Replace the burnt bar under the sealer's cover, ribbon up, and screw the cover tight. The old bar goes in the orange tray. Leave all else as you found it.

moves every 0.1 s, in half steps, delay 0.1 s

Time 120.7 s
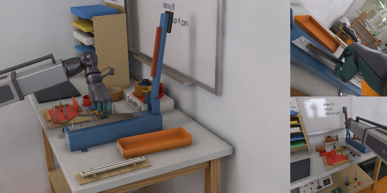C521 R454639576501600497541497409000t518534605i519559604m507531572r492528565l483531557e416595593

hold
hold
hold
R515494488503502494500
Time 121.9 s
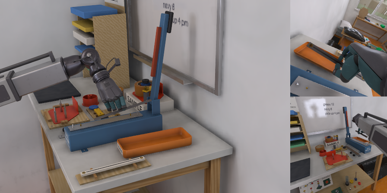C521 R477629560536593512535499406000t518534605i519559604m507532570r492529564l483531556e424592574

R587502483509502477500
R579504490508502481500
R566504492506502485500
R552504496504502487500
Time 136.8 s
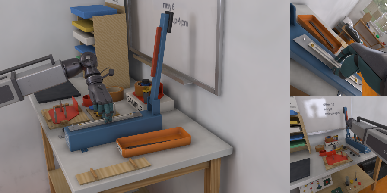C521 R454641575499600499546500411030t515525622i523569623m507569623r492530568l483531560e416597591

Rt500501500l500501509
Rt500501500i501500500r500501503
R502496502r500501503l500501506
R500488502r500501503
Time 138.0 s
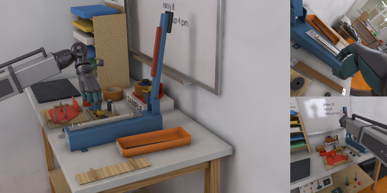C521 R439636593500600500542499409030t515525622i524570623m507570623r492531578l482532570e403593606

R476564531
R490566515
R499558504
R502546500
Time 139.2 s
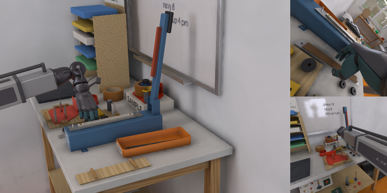C521 R436660597500600500542500409039t515521622i524574623m507575623r492531578l482532570e400612609

R502518500
hold
R500500500
hold
Rt500503500i500498500m500499500
Rt500507500i500495500m500495500
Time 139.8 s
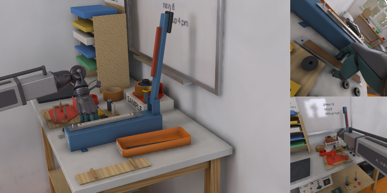C521 R436661597500600500542500409040t515520622i524574623m507575623r492531578l482532570e400614609

hold
Rt500505500i500495500m500495500
Rt500504500i500495500m500495500
Rt500504500i500495500m500495500
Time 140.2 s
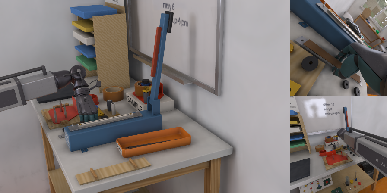C521 R436661597500600500542500409026t516527622i524568623m507569623r492531578l482532570e400614609

Rt499504500i500495500m500495500
Rt499500500i499500500m500498500
Rt500510497i499495499m500497499r500500499l501500499
Rt502519493i498491498m499492497r500499496l501499497
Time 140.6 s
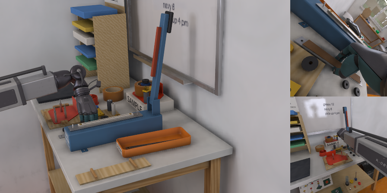C521 R436661597500600500542500409022t515529622i524566623m507566623r492531577l482532570e400614609

Rt503525489i498487496m499489495l502499496
Rt503524490m499489495r500499496l502499496
Ri499486496m499488495r500499496l502500496
Rr500499496l501500496
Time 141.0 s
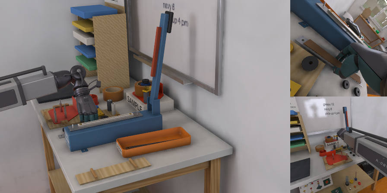C521 R436661597500600500542500409021t515530622i524566623m506566622r492530573l483531564e400614609

Rr500499496l501499496
R500496500i498486497r500499496l501499496
R500476500r500499496l501500496
R502450502r500499496
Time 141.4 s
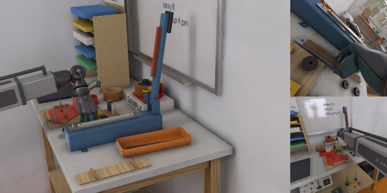C521 R436659597500600500542500409021t515530622i524566623m506566622r492529569l484530560e400612609

R502424502r500499496
R504408498r500500496l500501499
R516410482
R532424462
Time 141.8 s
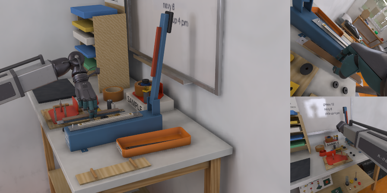C521 R438639594500600500542500409021t515530622i524565623m506566622r492528565l483531557e401597608

R547456444
R556484435500502500500
R555498439
R548502446t502523491r499501498
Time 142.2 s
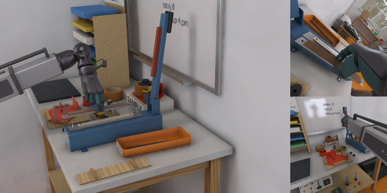C521 R449635582499600501541501409021t515530622i524565623m506566622r492528565l483531557e412592598

R535502457
R527502471
R514502484
hold
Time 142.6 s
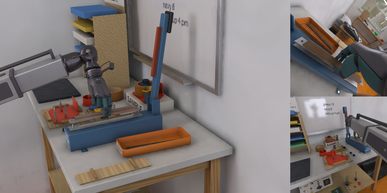C521 R454636576500600501541501409021t515530622i524565623m506566622r492529564l483531557e417592592

hold
hold
R500506502500504498500
R500510500
R500508500500502498500
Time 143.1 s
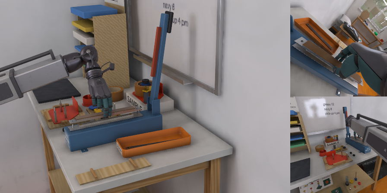C521 R454637576501600501540500408021t515530622i524565623m506566622r492529564l483531557e417593592

hold
hold
hold
R500502502
R500506502
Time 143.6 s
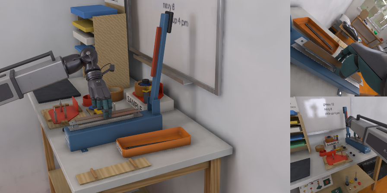C521 R454638576501600501540500408021t515530622i524565623m506566622r492529564l483531557e416594592

R500508502
R502510502
R502510502
R500510500
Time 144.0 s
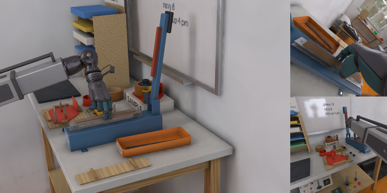C521 R454640576501600501540500408021t515530622i524565623m506566622r492529564l483531557e417596592

R500510500
R500510500
R500508502
hold
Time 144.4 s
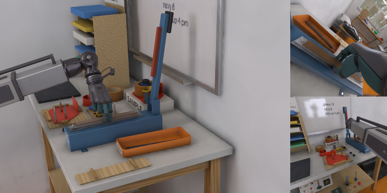C521 R454642576501600501540500408021t515530622i524565623m506566622r492529564l483531557e416597592

hold
Ri497485496m500488495
hold
Rt501512496i499493498m500494498r500500499
Rt501500500i501500500m499500500r500499500l501500500
Rt500499500i501501500m500501500r499500500l499500500
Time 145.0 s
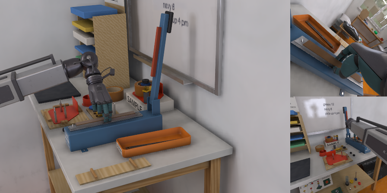C521 R454642576501600501540500408021t515529622i523565623m506566622r492529565l483531557e416597592

Rm500501500r500500499l499500500
Ri500501500m500501500r500501500l500500501
Rt500499500i500501500m500501500l501500500
Rt500495500i500505500m500505500l501500501
Rt500493500i500506500m500506500r500501506l500500502
Rt500495500r500501507l500500506
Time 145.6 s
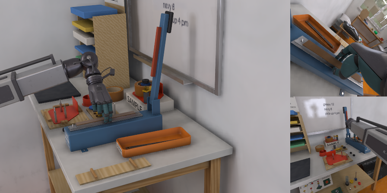C521 R454642576501600501540500408035t515523622i524572623m506573623r492530568l483531558e416598592

Rm501502500r500501505l500500510
Rm501500500r499501507l499501507
Rr499501503l500501504
R502496500r499501503l500501502
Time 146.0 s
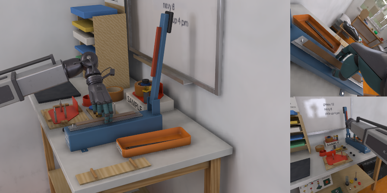C521 R454642576501600501540500408037t515521622i524573623m507573623r491531575l482532566e416598592

R502488500r500501503l500501502
R500478502r500500502l500501502
R500470502r500500502l500500502
R500474502l500500503
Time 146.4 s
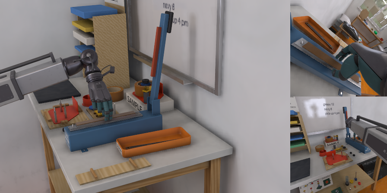C521 R454637576501600501540500408037t515521622i524573623m507573623r491531578l482533568e416594592

R500486500
hold
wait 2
Ri499501500m500499500
Rt500493501i498509500m499492497
